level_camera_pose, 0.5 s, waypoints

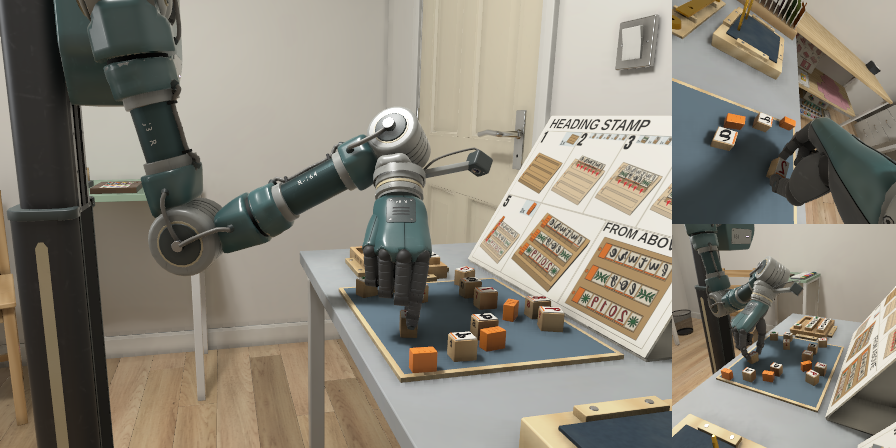R 91 228 594, 2 100 0, -11 1 -99, 11, tips 15 28 124, 15 63 125, 7 44 71, -10 40 63, -21 40 56. Base. Camera 263, 0 20 98, 100 0 0
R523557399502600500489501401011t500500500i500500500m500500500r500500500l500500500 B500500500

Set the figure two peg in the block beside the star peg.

R523548399502600501492501400000t502521493i503480493m500500494r500501495l500501497
